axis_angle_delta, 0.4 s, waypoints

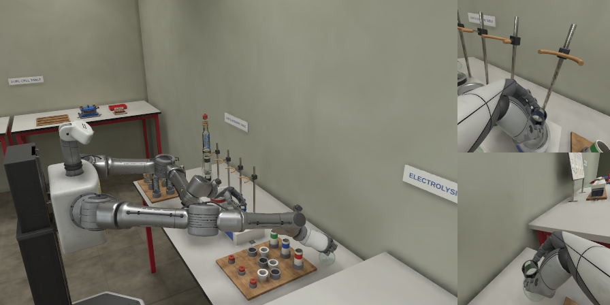R 892 -540 81, 66 25 -71, 35 -94 0, 17, tips 15 26 134, 17 71 135, 7 47 75, -11 43 66. L 700 -182 140, 49 -52 -70, -73 -68 0, 28, tips 15 -27 134, 27 -71 136, 7 -71 135, -11 -47 60. Base. Camera 13 -1412 924, 43 83 -35, 89 -46 -2

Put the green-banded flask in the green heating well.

right position: 0.0 0.0 0.8; gripper: 0.2; thumb: 0.2 1.9 -0.5; index: 0.2 -1.8 -0.6; middle: 0.0 0.0 -0.5; ring: 0.0 0.2 -0.5
left position: 0.0 0.0 -0.1; rotation: 1.00 0.08 0.00 0.6; gripper: 2.7; thumb: 0.0 0.1 0.0; index: 0.0 -0.1 0.0; middle: 0.0 -0.1 0.0; ring: 0.0 0.0 0.0
base: 0.0 0.0 0.0
